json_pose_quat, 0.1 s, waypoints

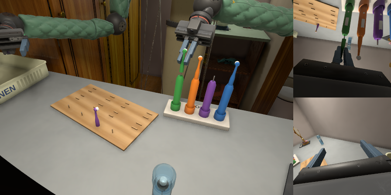R 837 -161 217, 55 83 -14, 83 -55 0, 110. L 517 264 206, 77 6 -64, -8 100 0, 10. Camera 1000 456 419, -68 -45 -58, -57 82 3
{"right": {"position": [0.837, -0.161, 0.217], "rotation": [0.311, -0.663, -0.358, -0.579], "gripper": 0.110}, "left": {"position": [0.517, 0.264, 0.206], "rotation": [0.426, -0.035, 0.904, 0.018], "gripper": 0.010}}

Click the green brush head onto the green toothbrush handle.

{"right": {"rotation": [0.311, -0.663, -0.358, -0.580]}, "left": {"position": [0.519, 0.264, 0.178], "rotation": [0.426, -0.037, 0.904, 0.020], "gripper": 0.000}}
